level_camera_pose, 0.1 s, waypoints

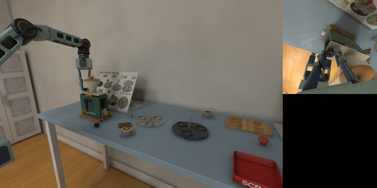R -372 183 940, 2 97 -26, 99 1 14, 27. Base. Camera 373, -1 25 97, 100 2 0
R407546485502597474599501514027 B500500500

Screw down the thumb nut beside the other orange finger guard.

R407546485511597477590500543033
